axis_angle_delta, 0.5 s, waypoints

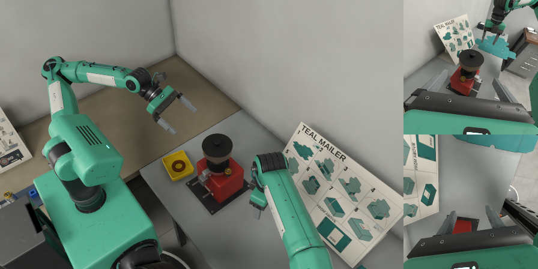R 469 -224 221, 0 0 -100, -94 -33 0, 70. L 439 150 314, 31 -81 -49, -94 -35 0, 110. Base. Camera 62 -536 1142, 36 55 -76, 80 -59 -5

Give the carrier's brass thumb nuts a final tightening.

done
